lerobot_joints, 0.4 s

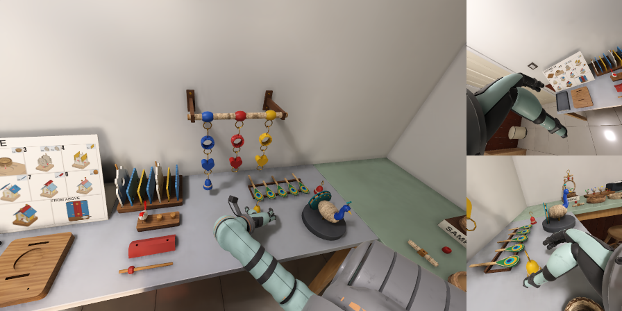R joints 0 15 -6 118 75 137 -86, 351 -439 59, 58 -60 -55, -72 -69 0, 73, tips 13 -4 105, 18 82 105, 3 82 105. L joints 146 72 -76 86 157 -135 100, 391 201 635, 0 0 -100, -100 0 0, 81, tips 13 10 103, 18 -89 104, 3 -89 105. Torso joints 257. Base. Head -41 31. Camera 118 -59 600, 58 -57 -58, -66 -75 7
{"right_j1.pos": -0.1, "right_j2.pos": 14.7, "right_j3.pos": -5.8, "right_j4.pos": 117.6, "right_j5.pos": 75.1, "right_j6.pos": 136.9, "right_j7.pos": -86.4, "right_grip.pos": 91, "right_thumb_x.pos": 12.8, "right_thumb_y.pos": -3.7, "right_thumb_z.pos": 104.5, "right_index_x.pos": 17.9, "right_index_y.pos": 81.8, "right_index_z.pos": 105.2, "right_middle_x.pos": 3.1, "right_middle_y.pos": 82.3, "right_middle_z.pos": 105.5, "left_j1.pos": 146.0, "left_j2.pos": 72.0, "left_j3.pos": -75.9, "left_j4.pos": 86.0, "left_j5.pos": 156.9, "left_j6.pos": -135.4, "left_j7.pos": 99.5, "left_grip.pos": 100, "left_thumb_x.pos": 12.7, "left_thumb_y.pos": 10.3, "left_thumb_z.pos": 103.3, "left_index_x.pos": 17.8, "left_index_y.pos": -89.0, "left_index_z.pos": 104.3, "left_middle_x.pos": 3.4, "left_middle_y.pos": -89.5, "left_middle_z.pos": 105.3, "t1.pos": 257.2, "forward.pos": 0.0, "left.pos": 0.0, "turn_left.pos": 0.0, "pan.pos": -41.3, "tilt.pos": 30.9}

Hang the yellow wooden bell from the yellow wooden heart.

{"right_j1.pos": 2.3, "right_j2.pos": 20.0, "right_j3.pos": -8.0, "right_j4.pos": 108.4, "right_j5.pos": 83.2, "right_j6.pos": 135.3, "right_j7.pos": -75.8, "right_grip.pos": 50, "right_thumb_x.pos": 12.9, "right_thumb_y.pos": 13.6, "right_thumb_z.pos": 104.7, "right_index_x.pos": 17.9, "right_index_y.pos": 62.4, "right_index_z.pos": 105.2, "right_middle_x.pos": 3.2, "right_middle_y.pos": 63.9, "right_middle_z.pos": 105.5, "left_j1.pos": 146.0, "left_j2.pos": 72.1, "left_j3.pos": -76.0, "left_j4.pos": 86.1, "left_j5.pos": 156.9, "left_j6.pos": -135.4, "left_j7.pos": 99.6, "left_grip.pos": 100, "left_thumb_x.pos": 12.7, "left_thumb_y.pos": 10.3, "left_thumb_z.pos": 103.3, "left_index_x.pos": 17.8, "left_index_y.pos": -89.0, "left_index_z.pos": 104.3, "left_middle_x.pos": 3.4, "left_middle_y.pos": -89.5, "left_middle_z.pos": 105.3, "t1.pos": 257.2, "forward.pos": 0.0, "left.pos": 0.0, "turn_left.pos": 0.0, "pan.pos": -41.2, "tilt.pos": 30.9}
